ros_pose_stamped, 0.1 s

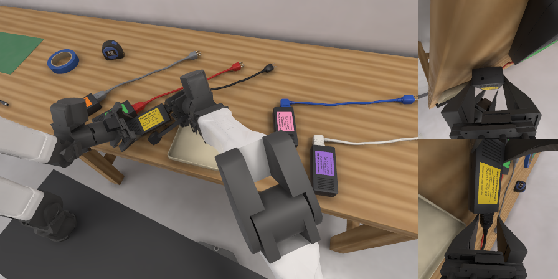R 456 228 68, 42 71 -57, 27 50 82, 39. L 368 311 34, 79 -33 -52, 56 73 39, 58. Camera 139 -106 618, 42 28 -86, 43 -90 -9
right_pose: {position: {x: 0.4559, y: 0.2281, z: 0.0676}, orientation: {x: 0.227, y: 0.856, z: 0.446, w: 0.129}}
right_gripper: {position: 0.0390}
left_pose: {position: {x: 0.3684, y: 0.3106, z: 0.0340}, orientation: {x: 0.365, y: 0.791, z: 0.021, w: 0.490}}
left_gripper: {position: 0.0577}

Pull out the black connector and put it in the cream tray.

right_pose: {position: {x: 0.4616, y: 0.2340, z: 0.0594}, orientation: {x: 0.224, y: 0.856, z: 0.448, w: 0.131}}
left_gripper: {position: 0.0475}
